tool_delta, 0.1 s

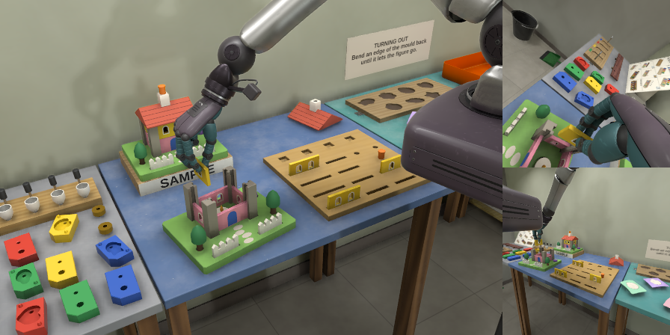R -131 508 851, 0 100 0, -85 0 -53, 4, tips 15 36 124, 24 55 126, 7 55 126, -10 41 60, -21 40 54. Base. Camera 671, -2 52 85, 100 4 0

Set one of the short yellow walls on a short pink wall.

R502517514500500493496t500508498i499496499m499496499r500500500l500500500 B500500500
